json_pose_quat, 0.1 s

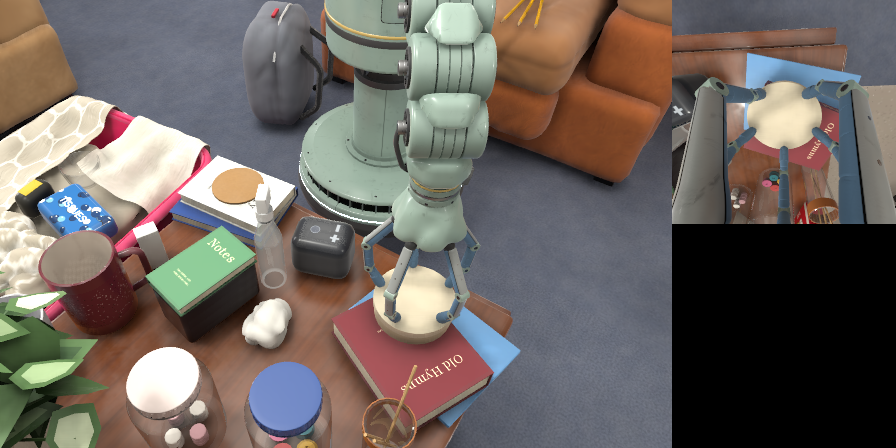R 651 -129 96, 2 0 -100, 98 -20 2, 92, tips 0 -52 191, 50 -16 191, 31 42 191, -31 42 191, -49 -16 191. Camera 1075 -323 734, -66 12 -74, 18 98 0
{"arm": {"position": [0.651, -0.129, 0.096], "rotation": [0.006, 0.775, 0.632, 0.005], "gripper": 0.092, "thumb": [0.000, -0.052, 0.191], "index": [0.050, -0.016, 0.191], "middle": [0.031, 0.042, 0.191], "ring": [-0.031, 0.042, 0.191], "little": [-0.049, -0.016, 0.191]}}

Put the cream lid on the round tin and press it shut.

{"arm": {"position": [0.651, -0.129, 0.093], "rotation": [0.008, 0.775, 0.632, 0.007], "gripper": 0.093, "middle": [0.031, 0.043, 0.191], "ring": [-0.031, 0.043, 0.191], "little": [-0.050, -0.016, 0.191]}}
